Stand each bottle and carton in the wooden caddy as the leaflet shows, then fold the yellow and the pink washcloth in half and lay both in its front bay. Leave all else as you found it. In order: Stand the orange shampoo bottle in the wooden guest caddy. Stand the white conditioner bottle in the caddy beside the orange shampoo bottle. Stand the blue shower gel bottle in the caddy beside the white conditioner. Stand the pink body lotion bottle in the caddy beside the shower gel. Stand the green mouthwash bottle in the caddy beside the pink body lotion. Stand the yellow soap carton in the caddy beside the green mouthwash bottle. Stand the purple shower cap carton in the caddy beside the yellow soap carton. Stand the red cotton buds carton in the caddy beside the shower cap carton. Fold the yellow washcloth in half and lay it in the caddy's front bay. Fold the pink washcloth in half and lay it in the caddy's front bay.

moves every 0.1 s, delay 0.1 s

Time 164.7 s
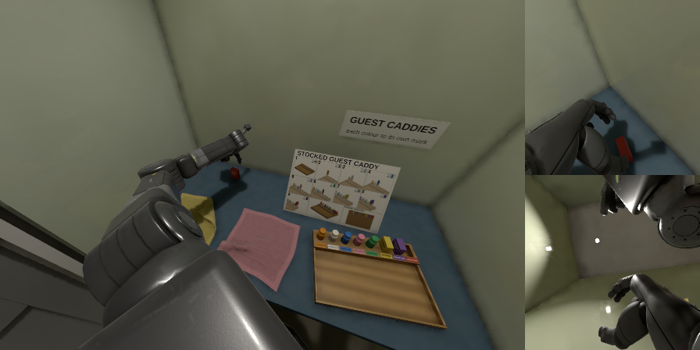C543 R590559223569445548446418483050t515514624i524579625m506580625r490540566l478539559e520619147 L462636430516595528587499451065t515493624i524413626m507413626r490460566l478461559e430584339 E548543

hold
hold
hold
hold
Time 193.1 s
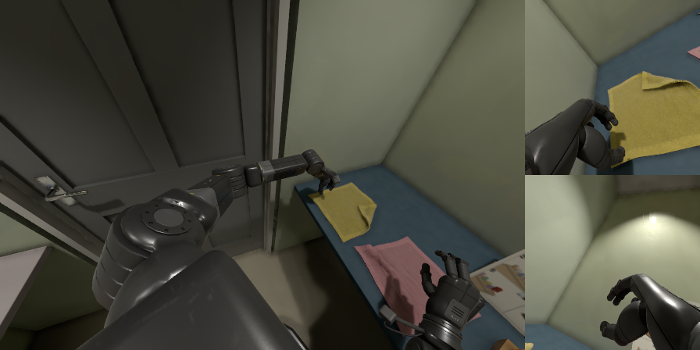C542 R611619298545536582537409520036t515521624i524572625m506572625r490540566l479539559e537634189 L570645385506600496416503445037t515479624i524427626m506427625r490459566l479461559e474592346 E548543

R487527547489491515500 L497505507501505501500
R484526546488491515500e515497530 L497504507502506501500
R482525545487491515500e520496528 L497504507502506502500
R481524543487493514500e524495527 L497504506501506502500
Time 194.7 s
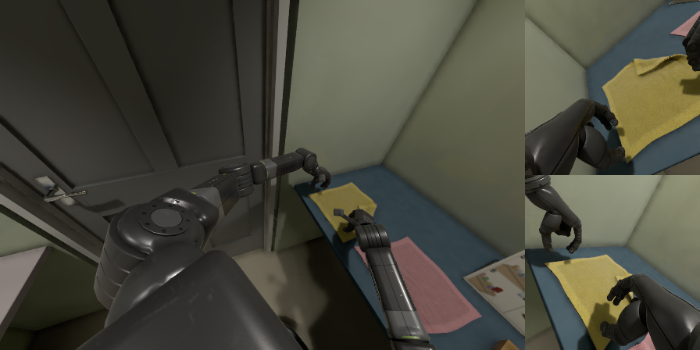C543 R584653345493596526566485574036t515521624i524572625m506572625r490540566l479539559e569616233 L566652394500600500406500465037t515479624i524427626m506427625r490459566l479461559e479591345 E548543

R503497497481508496500e506471530
R504495495485508496500 L500499498
R504494494489506497500e502481518
R503496495494503498500e501489511
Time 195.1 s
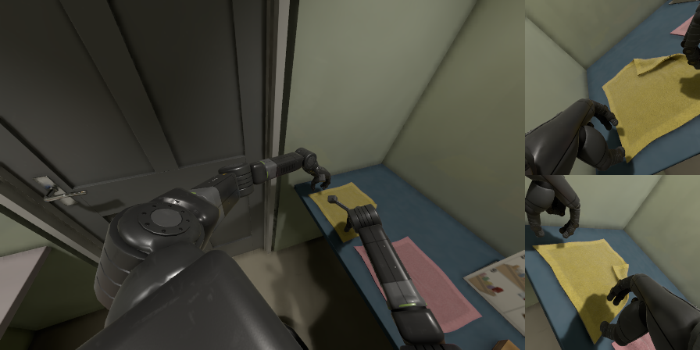C543 R585652343498600504573498569036t515521624i524572625m506572625r490540566l479539559e571606244 L566652394500600500406500465037t515479624i524427626m506427625r490459566l479461559e479591345 E548543

Re502493506
hold
R500498499500500500500
hold
hold
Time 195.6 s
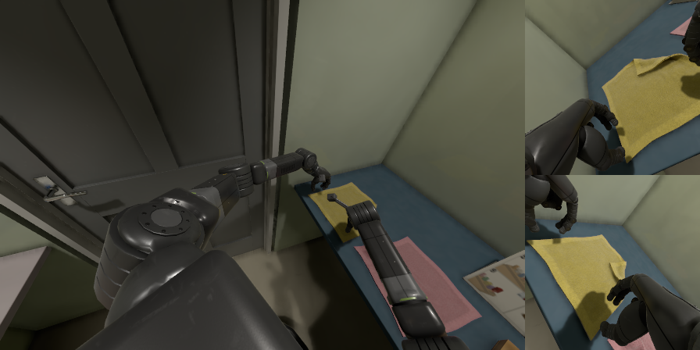C543 R586652343500600500574500567036t515521624i524572625m506572625r490540566l479539559e572603246 L566652394500600500406500465037t515479624i524427626m506427625r490459566l479461559e479591345 E548543

hold
R499498498 L499497497
hold
R500498497
hold
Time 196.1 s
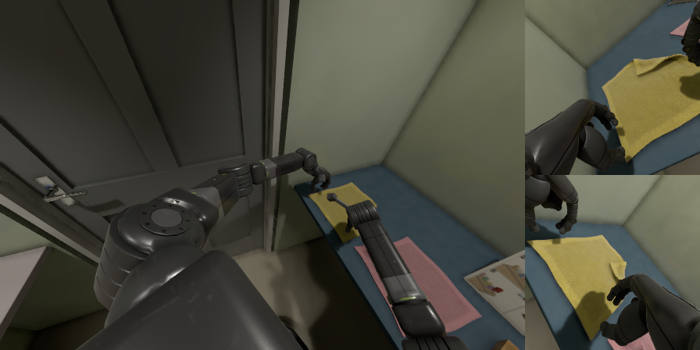C543 R586652343500600500574500568036t515521624i524572625m506572625r490540566l479539559e572603246 L566652394500600500406500465037t515479624i524427626m506427625r490459566l479461559e478591345 E548543

hold
hold
R498510498e500499501 L499509499500501500500
R496521496500501500500e501499501 L499520499
R496529495e501499501 L498529498500501500500
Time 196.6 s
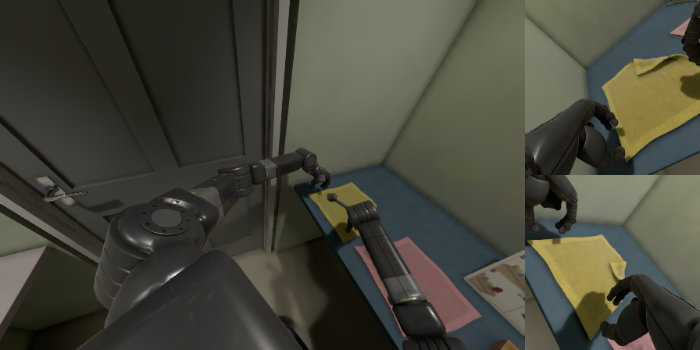C543 R586653343500600500574500568036t515521624i524572625m506572625r490540566l479539559e572604246 L566653394500600500406500465037t515479624i524427626m506427625r490459566l479461559e479591345 E548543

R498528496e500498502 L499528498
R499525497e500497503 L498525499
R500521497e500496504 L500520499
R500512498e500496503 L500511499
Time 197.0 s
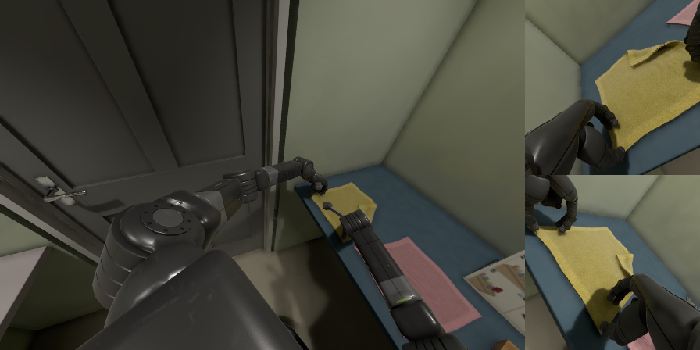C543 R585664341500600500574500567036t515521624i524572625m506572625r490540566l479539559e572603246 L565664394500600500406500466037t515479624i524427626m506427625r490459566l479461559e483595342 E548543

hold
R500502498500500500500 Li500499500m500499501
Ri500500501m500501500 L499502499
Lm500499501
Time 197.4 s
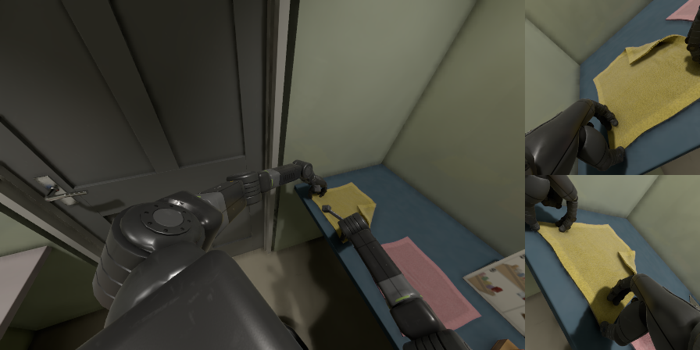C542 R585666342500600500574500567036t515521624i523572625m506572625r490540566l479539559e573602247 L566666395500600500406501466036t515479624i524428625m506428625r490459566l479461559e485595341 E548543

Lt500499500i500499500
Rt500503500i500497500m500497500 Lt500496500i500503500m500502501
Rt500505500i500494500m500496500 Lt500495500i500504500m500504500
Rm500496500 Lt500495500i500504500m500505500
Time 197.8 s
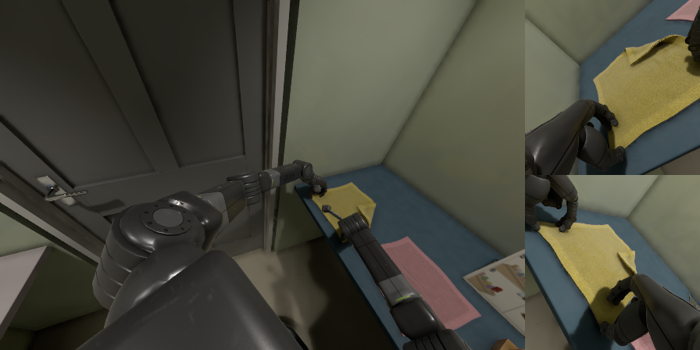C542 R585666342500600500574500567035t515521624i523571626m506571625r490540566l479539559e573602247 L566666395501600500406501466034t515478625i524429625m506429625r490459566l479461559e485595341 E548543

Rt500506500i500493499m500495500 Lt500495500i500505500m500505500
Rt500506500i500497499m500495500 Lt500495500i500505500m500505500
Rt500503499m500495500 Lt500495500i500506500m500506500
Rt500502500m500495500 Lt500495500i500507500m500501500
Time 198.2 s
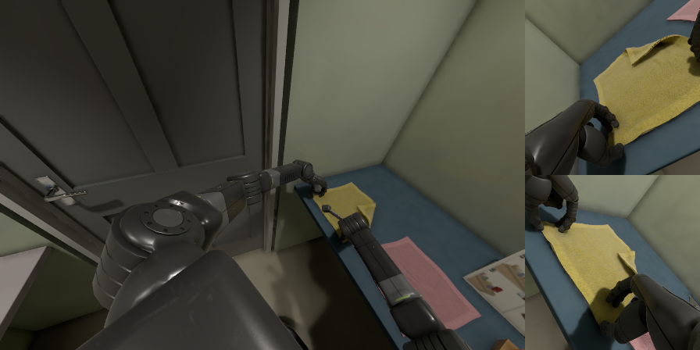C542 R585666342500600500574500567029t515523625i524568625m506566626r490540566l479539559e573602247 L566666395501600500406501466025t515472625i524433626m507432626r490459566l479461559e485595341 E548543

Rm500494500 Lt500495499i500507499m500501499
Lt500494500i500509499
Rt501508498i500497499m500496498 Li499504499
Rt501517496i499493499m500492497r500500498l500500498 Lt500496500
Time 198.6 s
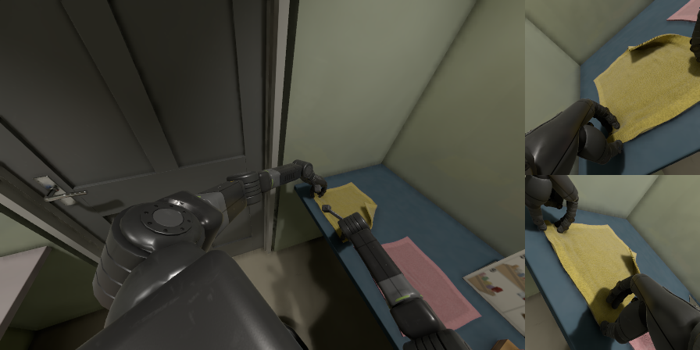C542 R585666342500600500574500567029t515522625i524567625m506564626r490540566l479539559e573602247 L566666395501600500406501466018t515467625i525435627m507432625r490459566l479461559e485595341 E548543

Rt502524493i499490497m499489495r500500497 Lt499494500
Rt502521494i499491498m499490496r500500497l501500497
Ri499492498m499493497r500500497 Lt500494499
Rt501508497m500494498r500500497l501501498 Lt500493499
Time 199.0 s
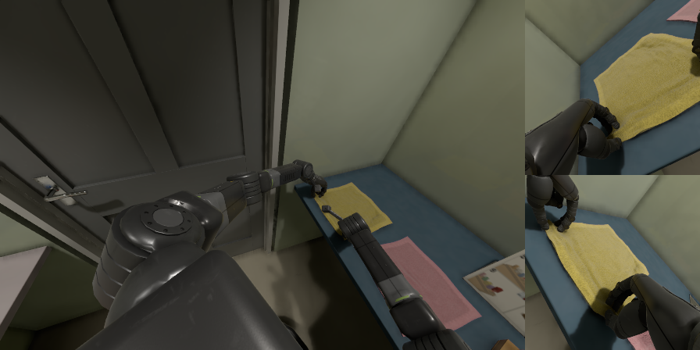C542 R585666342500600500574500567003t516541621i523561624m506557623r490540563l479539556e573602247 L566666395501600500406501466014t515462625i524435626m507433625r490459566l479461559e485595341 E548543

Rt501509497i499493498r500500497l500500498 Lt500493499
Rt501510497i499492498m500493498r500500497l500500498 Lt500494500
Rl500500498 Lt500495500
Rt501511496i499491498m500492497r500501497l500501498
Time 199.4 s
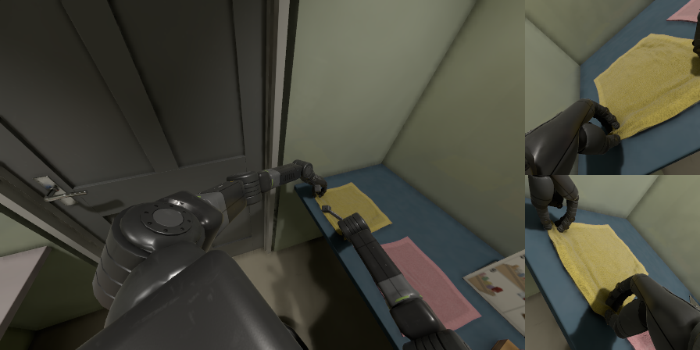C542 R585666342500600500574499567002t516541621i523560624m506557624r490540559l479540554e573602247 L566666395501600500406501466008t515457625i524434626m507432625r490459566l479461559e485595341 E548543

Rt501512496m500491497l500501498 Lt501495497i499507498m500503499
Ri499491497 Lt501485494i499513497m499509498r500500497l500499498
Rt501513495i499490497m499491496r500501499l500501499 Lt502479491i498516495m499512496l501500497
Rm499490496l500501499 Lt502480492i498516496r500500497l501500497
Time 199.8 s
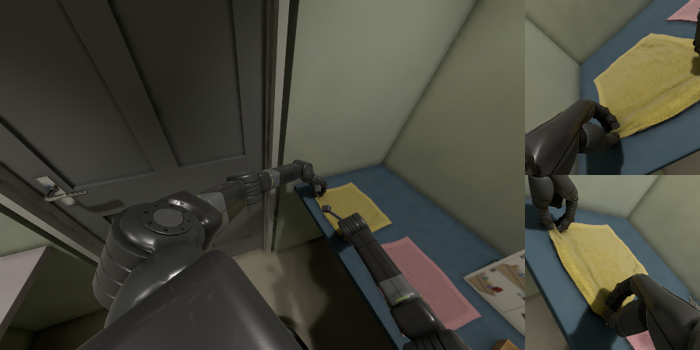C542 R585666342500600500574499567002t516541622i523560625m507556625r490541557l478541552e573602247 L566666395501600500406501466002t515453624i524436626m506436625r490459565l478461558e485595341 E548543

Rr499501499 Lr500500497l501499498
Rt501514495i498490497r499501499 Lr500500497l501499498
Rr499502499 Li497515495r500500497l500500498
Rm499490495 L497503497t502480491i497516494m500511496r500500497l500500498
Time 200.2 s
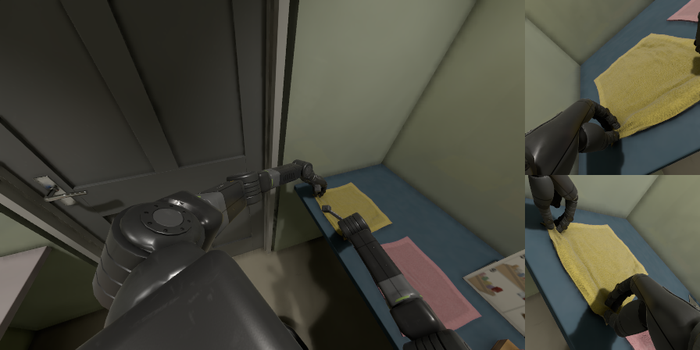C542 R585666342501600500574499567002t516540622i523559625m507556625r490542556l478542551e573602247 L566666395501600500406501466001t516452624i525437627m506436625r490459561l479460555e485595341 E548543

Rt501515494i498489496m499489495 Ll500500498
R500493498e505496500 L498494498r500499497l500499498
R501479499e515488501 L499481498i497516495l500499498
R503463500500499499500m498489495e525478502 L501464499500500500500
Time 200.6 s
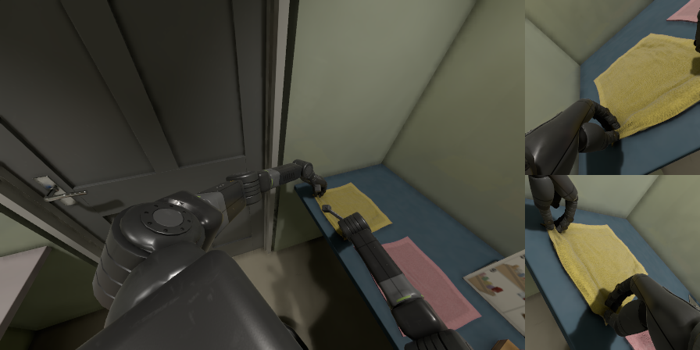C543 R585665342500600500574500567002t516540623i523559625m508555625r489543556l478542551e573602247 L566665394500600500406500466000t516452624i525437626m506436625r490459558l479459552e484595341 E548543

R504450501501499498500e531468504 L503450499501499498500r500499499l500499499
R505444500502499495500e532460505 L504443499502499495500
R505441500503500492500t501516494e528456507 L504441499503500492500r499499499
R505441500504501489500e520461507 L505440500504501489500r499499499
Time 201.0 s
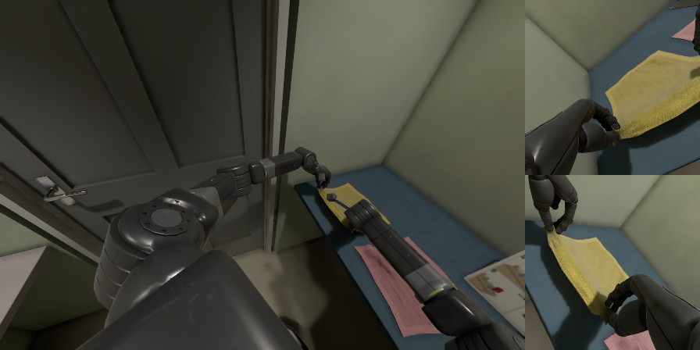C543 R587647342505600502574495568002t516540623i523559625m506555625r489543556l478542551e584591247 L567647395504600502406505465000t516452624i524437627m506436625r490458556l478458551e477591345 E548543

R505440501504502488500e513468506 L505440500505502488500
R505439501505503487500e508473506 L506439501505503487500
R506439502505503487500i499489496e505474507 L506439500505504487500
R508442496506503488500m499488494e508478501 L508442494505503488500
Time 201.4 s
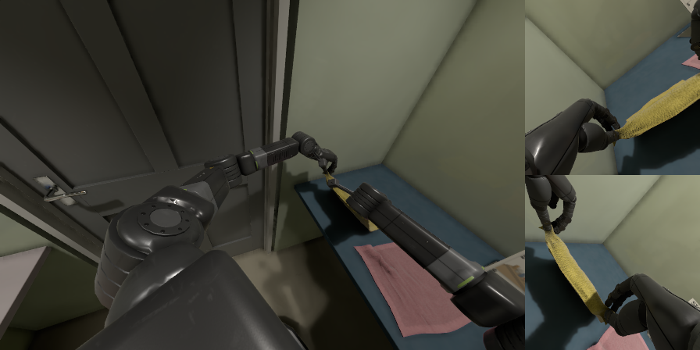C543 R590622343523597508573477564001t516541623i523559625m506556626r489543556l478542551e592576249 L570622396522597508408523469000t516452624i524437627m506436625r490457556l478458551e468585349 E548543

R512446487506502489500e514484493 L510445484506502489500
R519458471505500492500 L512458469505500492500i498516495
R525473457503498495500 L513473453504498495500
R528487448502497498500 L514487442502497498500t502479491
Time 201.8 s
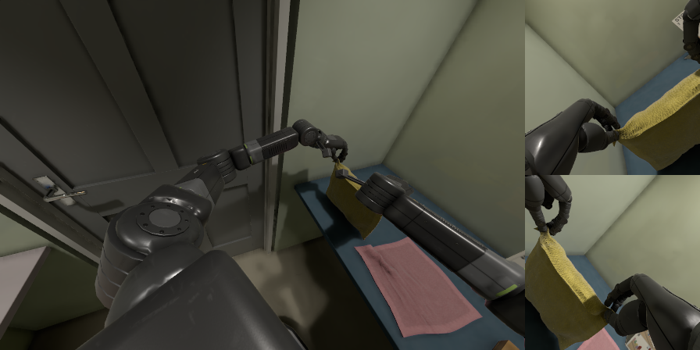C543 R595606337534593514571465562001t516541623i524558625m507555626r489543556l478542551e597571246 L574607389532594514411535472000t516452624i525437627m506436625r490457556l478458551e465583350 E548543

R528494445501496500500e536499447 L515493438501496500500
R527496446501496501500e533497444 L515495438501496501500
R528495446501496501500e529497440 L514495438501496501500
R527495446501496501500e524497438 L514495439501496501500
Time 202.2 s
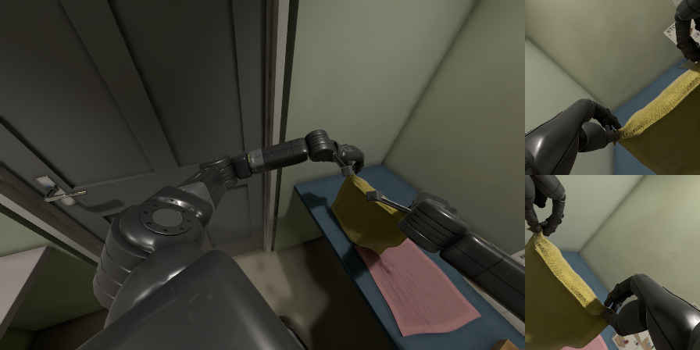C542 R606604318533593518567464564001t516541623i524558625m507555626r489543556l478542551e610571226 L579604367532593517412536468000t516451624i526437627m506436625r490457556l478458551e466587349 E548543

R527494446501496501500e519495436 L514495439501496501500
R524496452501496501500e514494440 L513495444501496501500
R520497460501497501500 L511496453501497500500
R513498473500498501500 L507497469501498500500
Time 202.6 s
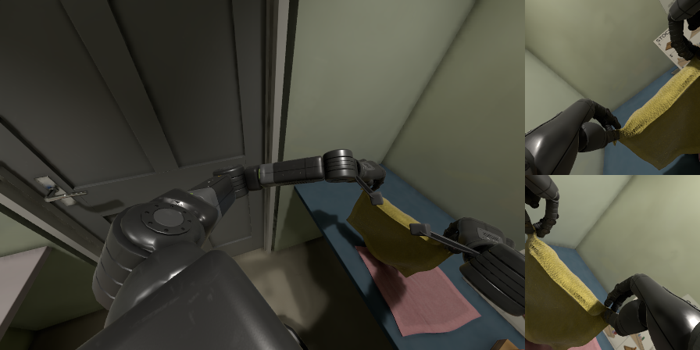C542 R615602300531593521564463567001t516541623i524558625m507555626r489543556l478542551e618570203 L584603346530593520414536464000t516451624i526437627m506436625r490457556l478458551e475592346 E548543

R506497487
L500499497
hold
hold
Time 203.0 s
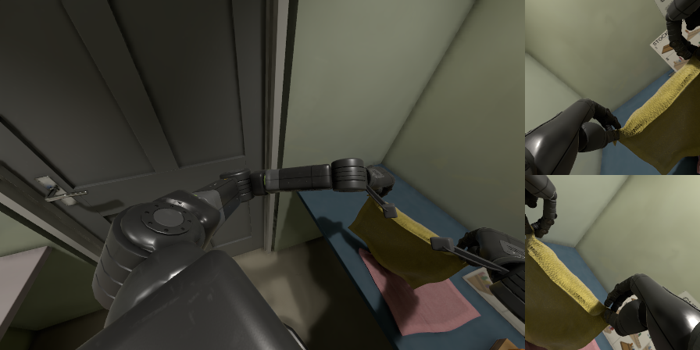C542 R618602295530593521564464568001t516541623i524558625m507555626r489543556l478542551e619569195 L586602340530593521414536463000t516451624i526437627m506436625r490457556l478458551e479594344 E548543

hold
hold
hold
hold
